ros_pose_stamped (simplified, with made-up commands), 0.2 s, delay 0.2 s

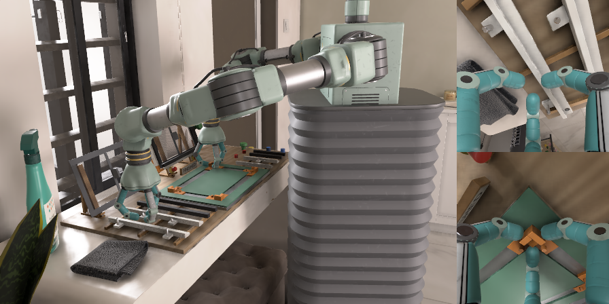R 465 -167 26, -1 1 -100, -99 12 1, 25, tips 0 -21 132, 18 9 132, -18 10 132. L 578 319 50, 0 0 -100, -36 -93 0, 23, tips 0 20 133, 17 -10 132, -17 -10 132. Base. Camera 277 1267 504, 9 -96 -28, -100 -8 -3
right_pose: {position: {x: 0.4649, y: -0.1674, z: 0.0258}, orientation: {x: -0.664, y: 0.748, z: 0.005, w: 0.001}}
right_gripper: {position: 0.0255}
right_thumb: {thumb_x: 0.0000, thumb_y: -0.0212, thumb_z: 0.1320}
right_index: {index_x: 0.0178, index_y: 0.0094, index_z: 0.1322}
right_middle: {middle_x: -0.0182, middle_y: 0.0100, middle_z: 0.1321}
left_pose: {position: {x: 0.5777, y: 0.3186, z: 0.0503}, orientation: {x: 0.984, y: -0.181, z: -0.001, w: 0.000}}
left_gripper: {position: 0.0232}
left_thumb: {thumb_x: 0.0000, thumb_y: 0.0199, thumb_z: 0.1326}
left_index: {index_x: 0.0169, index_y: -0.0095, index_z: 0.1321}
left_middle: {middle_x: -0.0169, middle_y: -0.0095, middle_z: 0.1320}
base: {forward: 0.0000, left: 0.0000, turn_left: 0.000}

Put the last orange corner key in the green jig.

right_pose: {position: {x: 0.4643, y: -0.1674, z: 0.0344}, orientation: {x: -0.664, y: 0.748, z: 0.005, w: 0.001}}
right_gripper: {position: 0.0289}
right_thumb: {thumb_x: 0.0000, thumb_y: -0.0225, thumb_z: 0.1319}
right_index: {index_x: 0.0192, index_y: 0.0103, index_z: 0.1323}
right_middle: {middle_x: -0.0192, middle_y: 0.0105, middle_z: 0.1322}
left_pose: {position: {x: 0.5778, y: 0.3185, z: 0.0503}, orientation: {x: 0.984, y: -0.181, z: -0.001, w: 0.000}}
left_gripper: {position: 0.0234}
left_index: {index_x: 0.0172, index_y: -0.0097, index_z: 0.1322}
left_middle: {middle_x: -0.0172, middle_y: -0.0097, middle_z: 0.1322}
base: {forward: 0.0000, left: 0.0001, turn_left: 0.000}
